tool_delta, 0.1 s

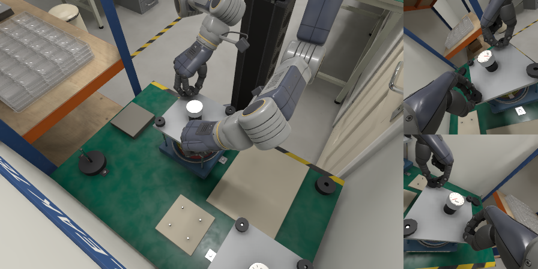R -38 527 490, -5 100 -8, -83 -9 -56, 5, tips 20 36 123, 22 50 123, 7 63 127, -10 43 56, -22 42 50. L -14 529 299, -8 100 2, 90 8 -42, 6, tips 10 -36 123, 25 -64 127, 6 -49 122, -10 -43 56, -22 -41 51. Base. Camera 691, -1 84 54, 100 2 0

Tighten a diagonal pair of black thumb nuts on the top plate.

R500499500500500500503t499498500i500503500m500503500r500500499l500500500 L501500500500500500526t505514501i498491498m501477503r500502508l501502506 B500500500
